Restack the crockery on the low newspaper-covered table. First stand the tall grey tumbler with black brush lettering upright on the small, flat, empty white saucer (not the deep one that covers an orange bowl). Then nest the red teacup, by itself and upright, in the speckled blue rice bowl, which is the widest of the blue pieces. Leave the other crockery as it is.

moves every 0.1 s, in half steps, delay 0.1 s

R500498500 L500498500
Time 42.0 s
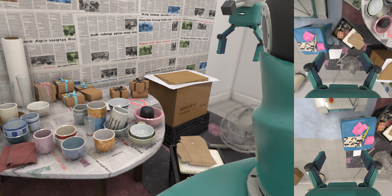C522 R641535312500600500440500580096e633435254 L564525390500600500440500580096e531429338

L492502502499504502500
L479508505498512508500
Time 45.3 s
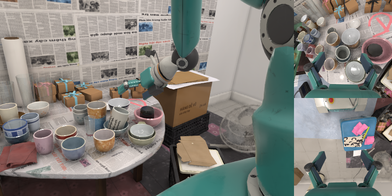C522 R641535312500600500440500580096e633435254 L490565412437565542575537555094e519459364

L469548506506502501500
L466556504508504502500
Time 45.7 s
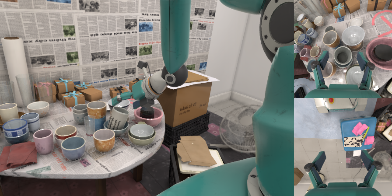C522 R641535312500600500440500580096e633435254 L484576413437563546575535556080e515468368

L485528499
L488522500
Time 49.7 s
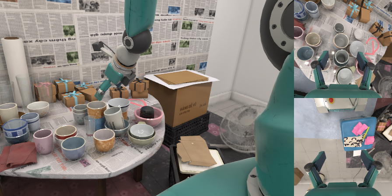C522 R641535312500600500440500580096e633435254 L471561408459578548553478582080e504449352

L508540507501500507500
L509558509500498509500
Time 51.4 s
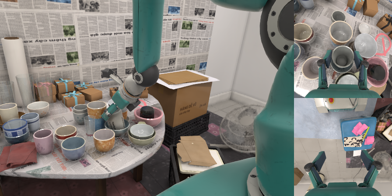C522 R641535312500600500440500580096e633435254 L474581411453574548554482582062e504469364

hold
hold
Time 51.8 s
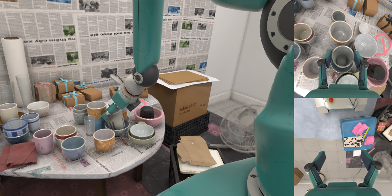C522 R641535312500600500440500580096e633435254 L474581411453574547554482582061e504469364

L492424498499504506500
L494410499499508511500
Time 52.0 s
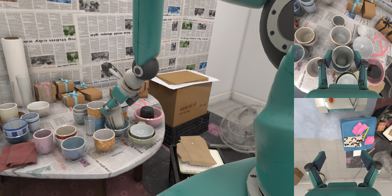C522 R641535312500600500440500580096e633435254 L473575411452574547555483582061e504465362

L491406509498508512500
L489412521498508512500
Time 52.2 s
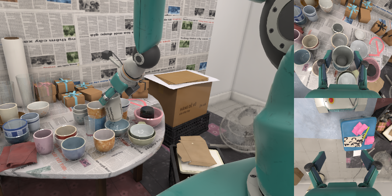C522 R641535312500600500440500580096e633435254 L472562411450572549559487580061e506454356

L484436546498508512500
L483460566498508512500
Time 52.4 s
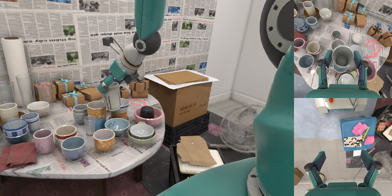C522 R641535312500600500440500580096e633435254 L471556414449570549561489578061e507451355

L484482562500506509500
L490492544500504504500
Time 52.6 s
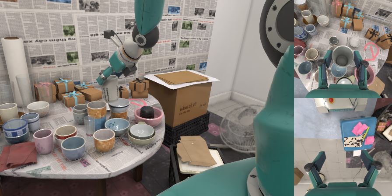C522 R641535312500600500440500580096e633435254 L469553422447569550564493577061e508451355

L495496522
L498496508
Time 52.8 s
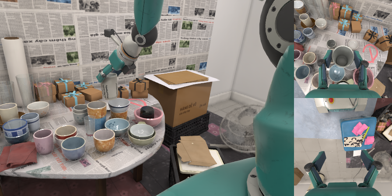C522 R641535312500600500440500580096e633435254 L468553426447568550564494576061e508453357

hold
hold
L495498522501500503500
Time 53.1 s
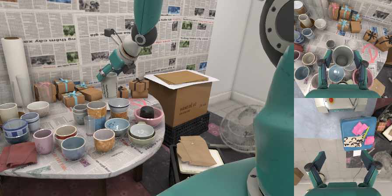C522 R641535312500600500440500580096e633435254 L468553426447568551565493576061e508453357

L489498549500502504500
L482498575499504506500
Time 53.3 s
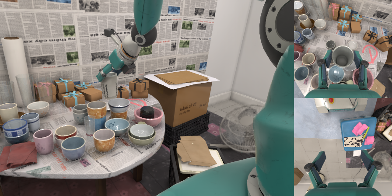C522 R641535312500600500440500580096e633435254 L468553428447568551565494576061e508455358

L478496591499504506500
L478496599499504506500
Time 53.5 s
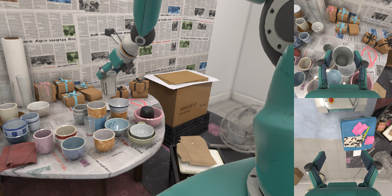C522 R641535312500600500440500580096e633435254 L466553435446567551566496575061e508459361

L480500600502506505500
L481516590502506505500
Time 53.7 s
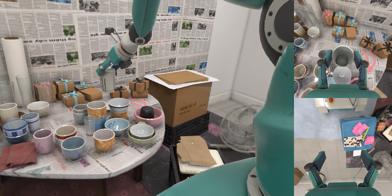C522 R641535312500600500440500580096e633435254 L463553449445566551567498574061e508471366

L484538571500504504500
L490560544500502504500
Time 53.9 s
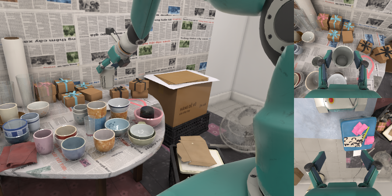C522 R641535312500600500440500580096e633435254 L461555456445565552568499573061e508476368

L494574519
L497580505
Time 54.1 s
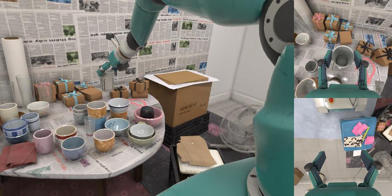C522 R641535312500600500440500580096e633435254 L460561461445565552568500573061e509487371

L497576501
L498558499
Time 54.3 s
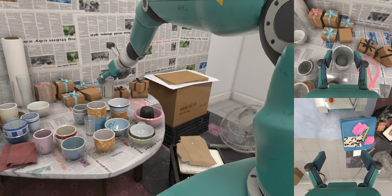C522 R641535312500600500440500580096e633435254 L460570462444564552569500573061e509495372

L500536500
L500524500
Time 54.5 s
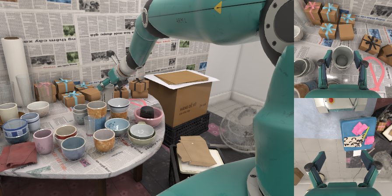C522 R641535312500600500440500580096e633435254 L460578462444564552569500573061e509503372

L501520498
L501512498
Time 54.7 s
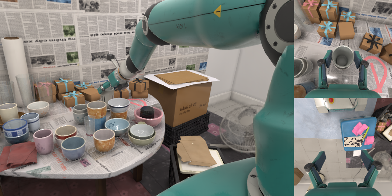C522 R641535312500600500440500580096e633435254 L460581462444564552569500573061e509507372

hold
hold
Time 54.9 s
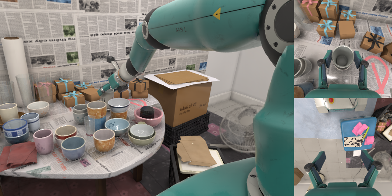C522 R641535312500600500440500580096e633435254 L460582462444564553569500573061e510508372

L500500500500500500517
hold
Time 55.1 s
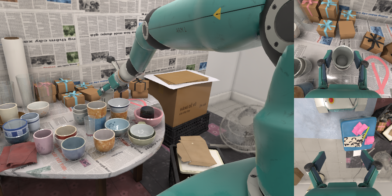C522 R641535312500600500440500580096e633435254 L460582462444564553569500573061e510508372

hold
hold
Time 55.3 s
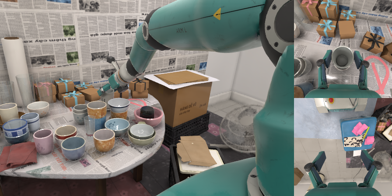C522 R641535312500600500440500580096e633435254 L460582462444564553569500573068e510508372

hold
hold
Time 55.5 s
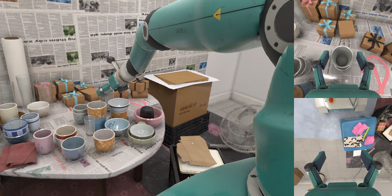C522 R641535312500600500440500580096e633435254 L460582462444564553569500573078e510508372

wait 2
L502474496
L507448492
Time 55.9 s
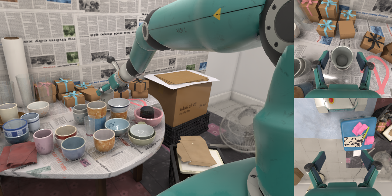C522 R641535312500600500440500580096e633435254 L460582462444564553569500573078e510508372

L509424487502496496500
L507424479501490494500
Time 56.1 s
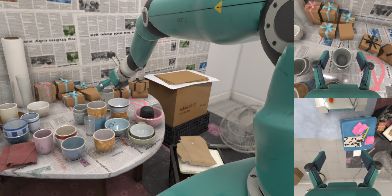C522 R641535312500600500440500580096e633435254 L461575461444564553568500573078e509501372

L498440467502478488500
L489464458506466481500
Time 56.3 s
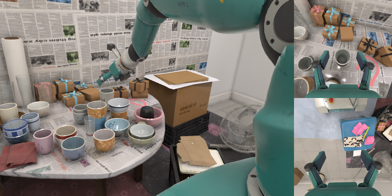C522 R641535312500600500440500580096e633435254 L461567458443565551565497576078e509491372

L480484448509456475500
L477492442509448471497
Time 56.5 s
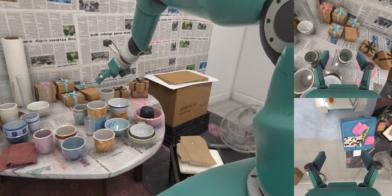C522 R641535312500600500440500580096e633435254 L460565454442568545553490584078e509485371

L475494437510444469500
L477496437510442469500
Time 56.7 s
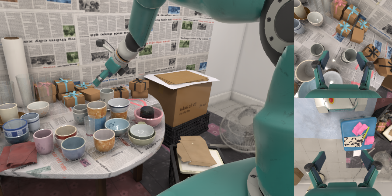C522 R641535312500600500440500580096e633435254 L457564447442573536533482592078e508481370

L477494437510442469500
L477494437510444469500
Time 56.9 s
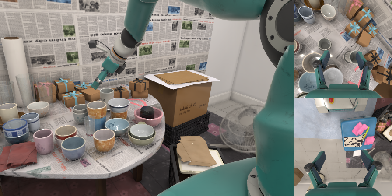C522 R641535312500600500440500580096e633435254 L455564440444579526510475596075e506479368

L479494438510444469500
L479494438510444469500
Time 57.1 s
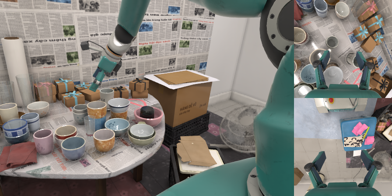C522 R641535312500600500440500580096e633435254 L452563432450585517481471594075e503475366

L478494440512444470500
L478494440512444470500
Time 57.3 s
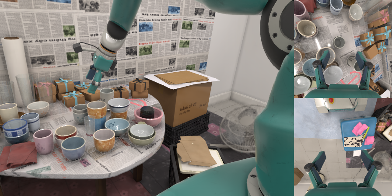C522 R641535312500600500440500580096e633435254 L450563427455589512464470589075e501474365

L479496438510444469500
L479494438511444467500
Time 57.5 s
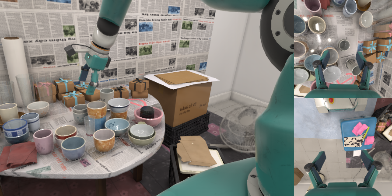C522 R641535312500600500440500580096e633435254 L448563421463593508444471577075e498472362

L478494440511444467500
L478496440510444469500
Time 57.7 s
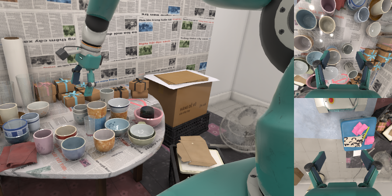C522 R641535312500600500440500580096e633435254 L446562414473596505426476562075e495470359

L479510438510444469500
L477528437512446470500
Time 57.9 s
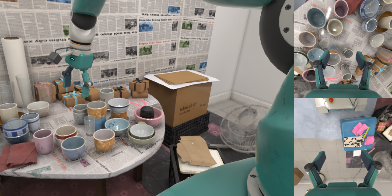C522 R641535312500600500440500580096e633435254 L443562408483599504412483545075e491468356

L480548441509456475500
L482560449506466481500
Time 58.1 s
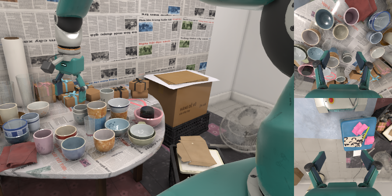C522 R641535312500600500440500580096e633435254 L440568399495600507403493523075e485470352

L486550463505476487500
L490534476502486492500
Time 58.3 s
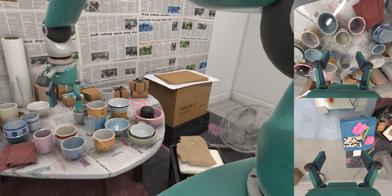C522 R641535312500600500440500580096e633435254 L439574395500600508401498513075e482473351

L495514488
L499504497500498500500
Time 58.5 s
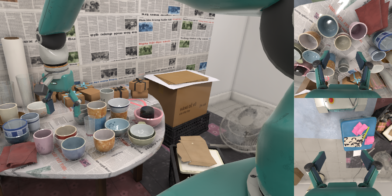C522 R641535312500600500440500580096e633435254 L438576394501600508401500510075e481474350

L500498500
hold
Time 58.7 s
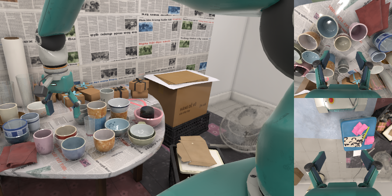C522 R641535312500600500440500580096e633435254 L438576394501600509400500510075e481475350

L500502500
L500520500504502500500
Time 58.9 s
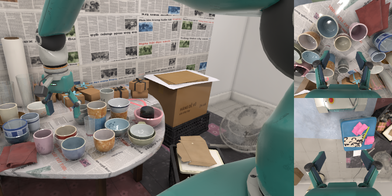C522 R641535312500600500440500580096e633435254 L438577394500600509400500510075e481475350

L501540498508502498500
L501552498
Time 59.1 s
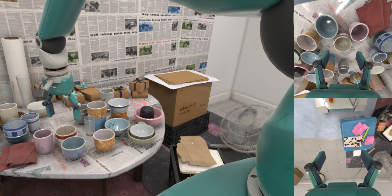C522 R641535312500600500440500580096e633435254 L438581393501599511401500511075e480477350

L500550500504500500500
L500540500
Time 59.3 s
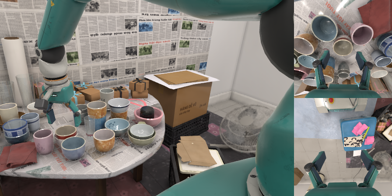C522 R641535312500600500440500580096e633435254 L438585393502599512401500511075e479480350

L500528500
L500514500
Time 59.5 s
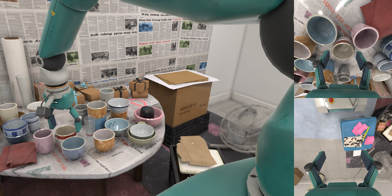C522 R641535312500600500440500580096e633435254 L438590394501599513401500511075e478484351

hold
hold
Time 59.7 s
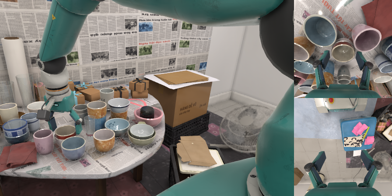C522 R641535312500600500440500580096e633435254 L439591394501599513401500511075e478485351

L500496500500500500480
hold
hold
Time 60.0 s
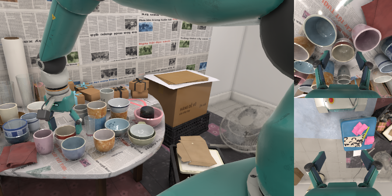C522 R641535312500600500440500580096e633435254 L439591394501599513401500511075e478485351

hold
hold
